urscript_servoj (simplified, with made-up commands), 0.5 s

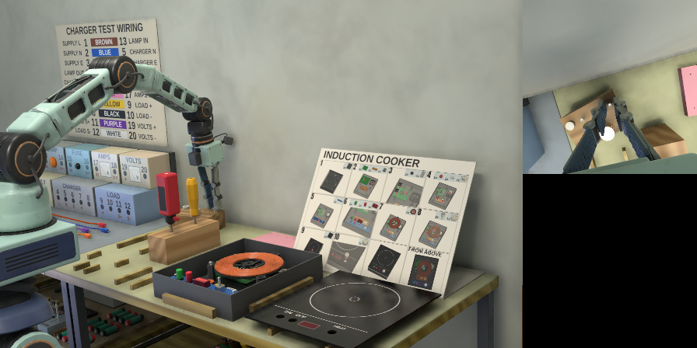R joints -12 62 0 55 -1 56 13, 713 135 81, 12 0 -99, -1 -100 0, 18. Torso joints 378. Base. Camera -723 -1419 613, 71 67 -21, 67 -74 -7
servoj([-0.2099, 1.0906, -0.0073, 0.9548, -0.0251, 0.9750, 0.2248])
rq_move(222)
set_torso([0.378])
set_base([0.000, 0.000, 0.0000])

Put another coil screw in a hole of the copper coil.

servoj([-0.2101, 1.0944, -0.0076, 0.9546, -0.0251, 0.9710, 0.2251])
rq_move(255)
